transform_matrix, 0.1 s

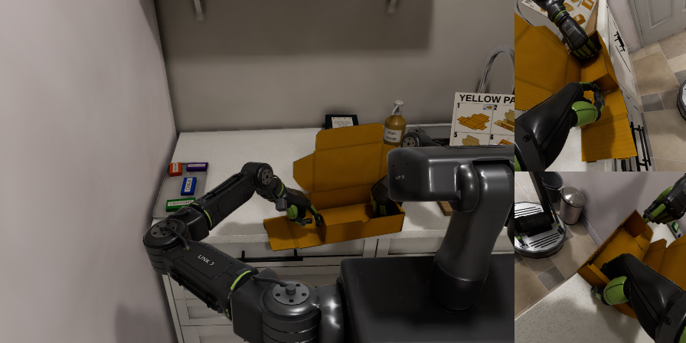R 577 -106 928, 8 -22 -97, -35 91 -23, 3, tips 19 37 124, 24 56 124, 4 54 122, -12 51 120, -27 57 109. L 513 174 950, 0 0 -100, -39 92 0, 0, tips 32 -78 95, 29 -109 122, 5 -40 64, -10 -37 59, -22 -37 54. Base. Camera -368 249 1744, 82 2 -56, 0 -100 -4
right matrix: -0.931 -0.355 0.082 0.577 -0.364 0.906 -0.216 -0.106 0.002 -0.231 -0.973 0.928; gripper: 0.003; thumb: 0.019 0.037 0.124; index: 0.024 0.056 0.124; middle: 0.004 0.054 0.122; ring: -0.012 0.051 0.120; little: -0.027 0.057 0.109
left matrix: -0.923 -0.386 -0.002 0.513 -0.386 0.923 0.004 0.174 0.000 0.004 -1.000 0.950; gripper: 0.000; thumb: 0.032 -0.078 0.095; index: 0.029 -0.109 0.122; middle: 0.005 -0.040 0.064; ring: -0.010 -0.037 0.059; little: -0.022 -0.037 0.054
base: 0.000 0.000 0.000

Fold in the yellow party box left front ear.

right matrix: -0.929 -0.361 0.079 0.575 -0.369 0.902 -0.225 -0.107 0.010 -0.238 -0.971 0.911; gripper: 0.000; thumb: 0.020 0.075 0.104; index: 0.020 0.038 0.117; middle: 0.004 0.053 0.121; ring: -0.012 0.051 0.119
left matrix: -0.939 -0.345 -0.002 0.518 -0.345 0.939 0.003 0.148 0.001 0.004 -1.000 0.953; thumb: 0.033 -0.078 0.095; index: 0.028 -0.111 0.121; ring: -0.010 -0.038 0.059
